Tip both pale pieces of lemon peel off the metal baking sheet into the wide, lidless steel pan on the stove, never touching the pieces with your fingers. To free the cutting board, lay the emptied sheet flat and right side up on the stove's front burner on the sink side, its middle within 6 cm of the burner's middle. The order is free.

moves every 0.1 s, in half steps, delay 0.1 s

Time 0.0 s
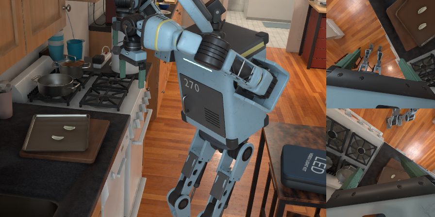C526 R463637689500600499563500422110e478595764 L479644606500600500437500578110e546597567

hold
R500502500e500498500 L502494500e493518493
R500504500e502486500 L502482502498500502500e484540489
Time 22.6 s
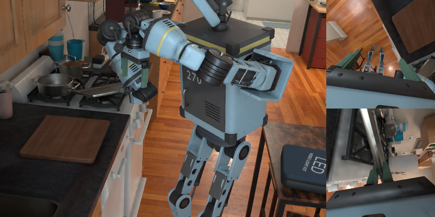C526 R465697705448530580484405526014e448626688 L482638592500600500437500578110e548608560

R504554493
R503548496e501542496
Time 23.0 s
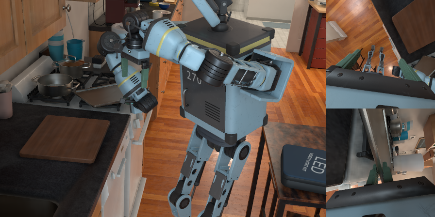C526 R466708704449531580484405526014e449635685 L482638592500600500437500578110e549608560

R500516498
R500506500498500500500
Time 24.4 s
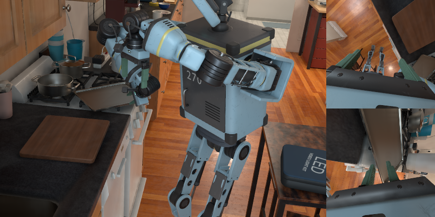C526 R473697692459566564465425556034e447618699 L482638592500600500437500578110e549608560

R509450486484500489540
R506462489489500492540
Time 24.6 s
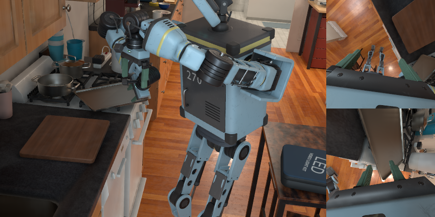C526 R474692691462572559462430560063e447613704 L482638592500600500437500578110e549608560

R504472493493500494540
R501484496496500497532
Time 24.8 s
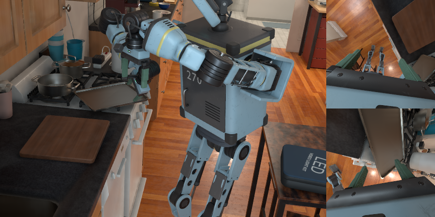C526 R474689690464574557461432562085e447612706 L482638592500600500437500578110e549608560

hold
hold
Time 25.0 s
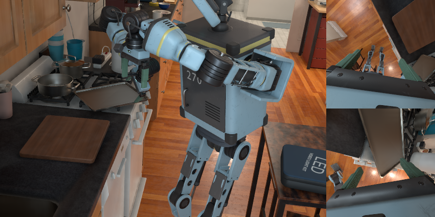C526 R474688690464575556460433563110e447610708 L482638592500600500437500578110e549608560

hold
hold
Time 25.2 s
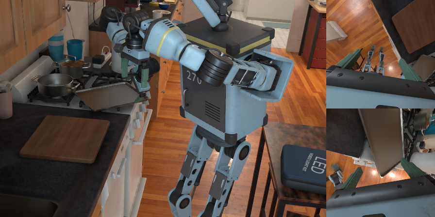C526 R474688690464575556460433563110e447610708 L482638592500600500437500578110e549608560

hold
hold
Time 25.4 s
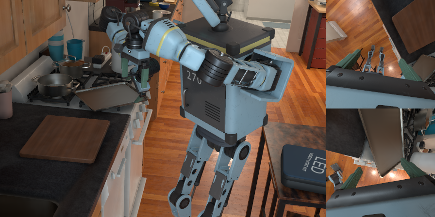C526 R474688690464574556460433563110e447610708 L482638592500600500437500578110e549608560

hold
hold
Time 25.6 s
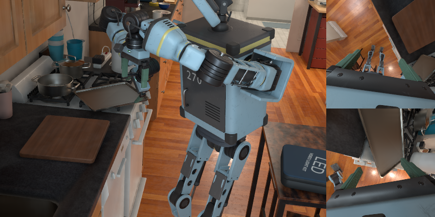C526 R474688690464574556460433563110e447610708 L482638592500600500437500578110e549608560

hold
hold
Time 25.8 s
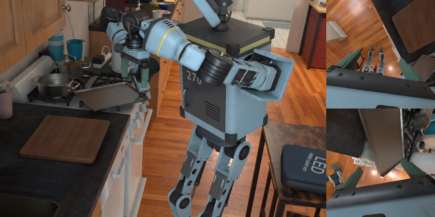C526 R474688690464574556460433563110e447610708 L482638592500600500437500578110e549608560

done
